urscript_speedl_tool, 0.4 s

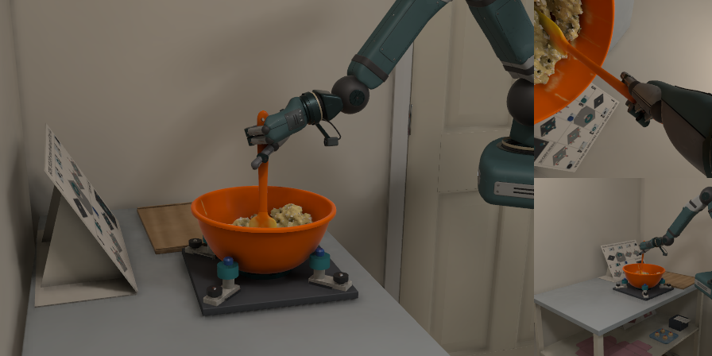R -55 319 1358, -88 29 37, -37 6 -93, 0, tips 62 99 77, 23 46 57, 5 43 54. Base. Camera 606, 0 28 96, 100 0 0

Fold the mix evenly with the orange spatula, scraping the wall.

speedl(in_tool([-0.149, -0.089, 0.027, 0.14, 0.06, 0.11]), a=5)
rq_move(255)
set_thumb([0.000, 0.000, 0.000])
set_index([0.000, 0.000, 0.000])
set_middle([0.000, 0.000, 0.000])
set_base([0.000, 0.000, 0.000])
